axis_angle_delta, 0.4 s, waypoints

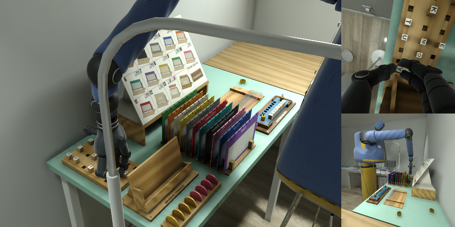R 619 268 75, 0 0 -100, 24 -97 0, 7, tips 0 -16 176, 15 12 177, -15 15 178. Base. Camera -74 765 856, 56 -61 -56, -74 -67 0

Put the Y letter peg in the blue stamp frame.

position: -1.0 -6.2 7.6; rotation: 0.02 -0.01 -1.00 30.3; gripper: 0.0; thumb: 0.0 0.2 -0.1; index: 0.0 -0.2 0.0; middle: 0.0 -0.2 -0.1
base: 0.0 0.0 0.0
